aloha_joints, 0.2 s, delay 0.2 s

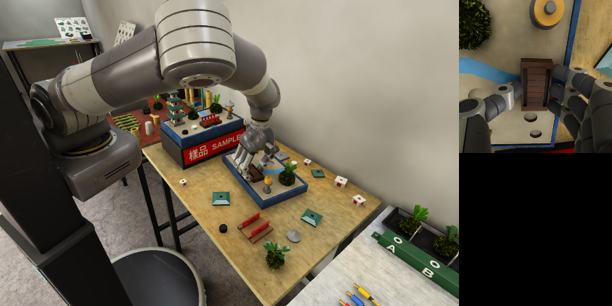R joints 89 65 66 113 -90 72 -156, 436 -302 55, -3 4 -100, -85 52 5, 38, tips 0 -31 175, 30 30 178, 0 30 178, -30 31 178. Torso joints 782. Base. Camera -175 -585 581, 70 44 -56, 54 -84 0
[1.562, 1.127, 1.155, 1.973, -1.571, 1.250, -2.730, 0.25, 0.000, -0.031, 0.175, 0.030, 0.030, 0.178, 0.000, 0.030, 0.178, -0.030, 0.031, 0.178, 0.782, 0.000, 0.000, 0.000]

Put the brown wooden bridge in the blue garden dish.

[1.555, 1.129, 1.149, 1.966, -1.568, 1.257, -2.737, 0.29, 0.000, -0.034, 0.175, 0.030, 0.033, 0.178, 0.000, 0.034, 0.178, -0.030, 0.034, 0.178, 0.782, 0.000, 0.000, 0.000]
